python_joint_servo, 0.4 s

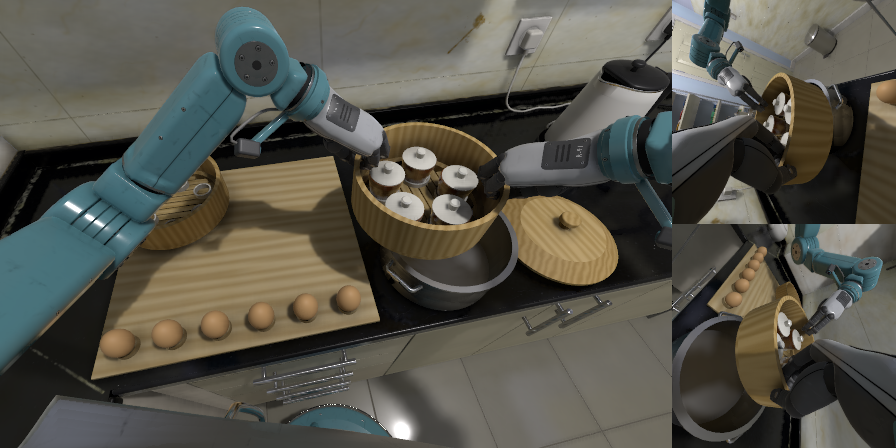R joints 113 69 -107 126 85 -41 -28, 468 -206 208, 43 -8 -90, 18 98 0, 1, tips 17 40 122, 22 55 123, 5 57 124. L joints 62 19 -42 105 65 -83 -46, 506 14 210, 43 -8 -90, 17 98 0, 1, tips 15 -40 122, 19 -56 124, 4 -56 123. Torso joints 292. Base. Head 6 54. Camera 147 8 537, 58 6 -81, 11 -99 0
right.servo_j([1.966, 1.199, -1.867, 2.206, 1.476, -0.708, -0.484])
right.gripper.move(0.001)
right.move_thumb(0.017, 0.040, 0.122)
right.move_index(0.022, 0.055, 0.123)
right.move_middle(0.005, 0.057, 0.124)
left.servo_j([1.083, 0.325, -0.733, 1.825, 1.141, -1.453, -0.811])
left.gripper.move(0.001)
left.move_thumb(0.015, -0.040, 0.122)
left.move_index(0.019, -0.056, 0.124)
left.move_middle(0.004, -0.056, 0.123)
torso.move(0.292)
base.move(0.000, 0.000, 0.000)
head.move(0.112, 0.948)

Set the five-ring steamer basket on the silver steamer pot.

right.servo_j([1.978, 1.420, -1.841, 2.241, 1.644, -0.772, -0.748])
right.gripper.move(0.000)
right.move_thumb(0.019, 0.065, 0.110)
right.move_index(0.020, 0.041, 0.117)
right.move_middle(0.005, 0.048, 0.120)
left.servo_j([1.129, 0.217, -0.847, 1.840, 1.049, -1.428, -0.664])
left.gripper.move(0.000)
left.move_thumb(0.018, -0.064, 0.110)
left.move_index(0.020, -0.039, 0.117)
left.move_middle(0.004, -0.050, 0.120)
torso.move(0.287)
